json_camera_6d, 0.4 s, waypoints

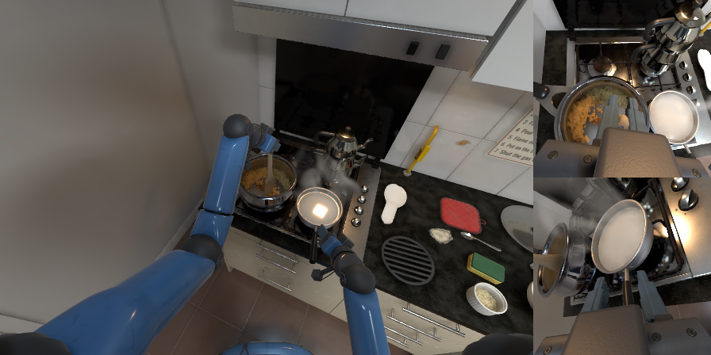R 197 185 773, -8 -26 96, 76 61 22, 42. L 24 -109 803, 44 7 90, 77 49 -41, 14. Base. Head 0 50. Camera 911, 0 -64 -77
{"right": {"position": [0.197, 0.185, 0.773], "rotation": [0.646, -0.749, -0.150, 0.760, 0.611, 0.223], "gripper": 0.042}, "left": {"position": [0.024, -0.109, 0.803], "rotation": [0.468, -0.869, -0.162, 0.768, 0.491, -0.411], "gripper": 0.014}, "base": [0.000, 0.000, 0.000], "head": [0.001, 0.872]}

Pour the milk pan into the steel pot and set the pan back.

{"right": {"position": [0.197, 0.185, 0.773], "rotation": [0.646, -0.749, -0.149, 0.760, 0.611, 0.223], "gripper": 0.042}, "left": {"position": [0.030, -0.123, 0.816], "rotation": [0.468, -0.869, -0.162, 0.768, 0.490, -0.412], "gripper": 0.000}, "base": [0.000, 0.000, 0.000], "head": [0.004, 0.871]}
